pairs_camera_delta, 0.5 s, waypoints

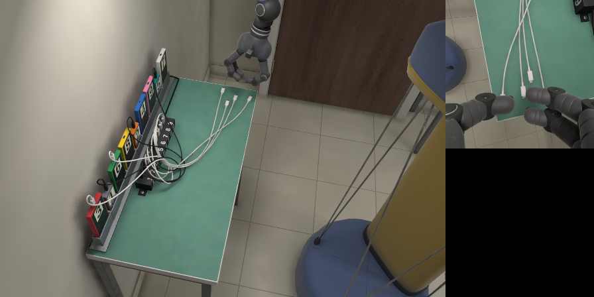R 69 -232 1429, -25 71 66, -89 -44 13, 12, tips 0 -18 157, 15 17 159, -15 17 159. Base. Camera 1889, 4 -61 -79

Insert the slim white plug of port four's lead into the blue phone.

position x=+31 y=+12 z=+34 rotation rx=+9.0 ry=+7.9 rz=-9.6 grip=+1 thumb thumb_x=+0 thumb_y=-2 thumb_z=+1 index index_x=+0 index_y=+0 index_z=+1 middle middle_x=+0 middle_y=+0 middle_z=+1 | base forward=+0 left=+0 turn_left=+0.0
